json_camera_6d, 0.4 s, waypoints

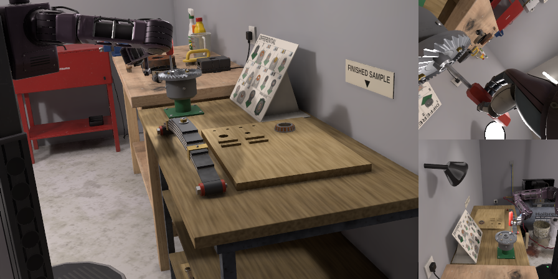R -158 -355 1914, 87 -30 39, -45 -21 86, 21, tips 14 20 105, 19 53 104, 5 53 104, -8 36 47, -18 35 42. Base. Camera 514, -7 -95 -31
{"arm": {"position": [-0.158, -0.355, 1.914], "rotation": [0.173, 0.931, 0.321, -0.454, -0.214, 0.865], "gripper": 0.021, "thumb": [0.014, 0.020, 0.105], "index": [0.019, 0.053, 0.104], "middle": [0.005, 0.053, 0.104], "ring": [-0.008, 0.036, 0.047], "little": [-0.018, 0.035, 0.042]}, "base": [0.000, 0.000, 0.000]}

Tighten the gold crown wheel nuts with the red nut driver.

{"arm": {"position": [-0.158, -0.356, 1.914], "rotation": [0.181, 0.931, 0.316, -0.389, -0.227, 0.893], "gripper": 0.006, "thumb": [0.020, 0.070, 0.071], "index": [0.016, 0.028, 0.092], "middle": [0.004, 0.030, 0.092], "ring": [-0.008, 0.036, 0.047], "little": [-0.018, 0.035, 0.042]}, "base": [0.000, 0.000, 0.000]}
